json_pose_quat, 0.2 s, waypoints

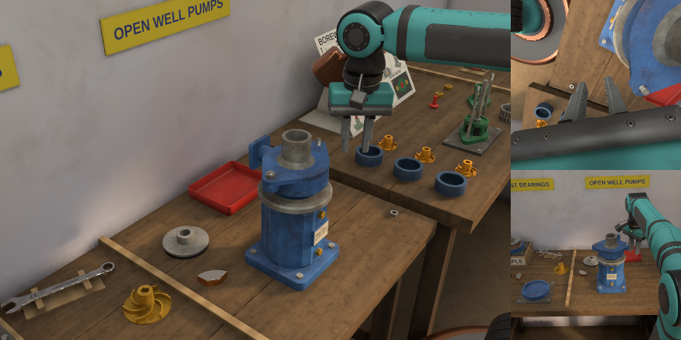R 424 -118 990, 0 -1 -100, 96 27 0, 27. Camera 348 779 1480, 25 -81 -53, -96 -29 -1
{"arm": {"position": [0.424, -0.118, 0.990], "rotation": [0.003, 0.604, 0.797, -0.003], "gripper": 0.027}}

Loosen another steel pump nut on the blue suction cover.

{"arm": {"position": [0.456, -0.075, 1.042], "rotation": [0.001, 0.721, 0.693, 0.002]}}
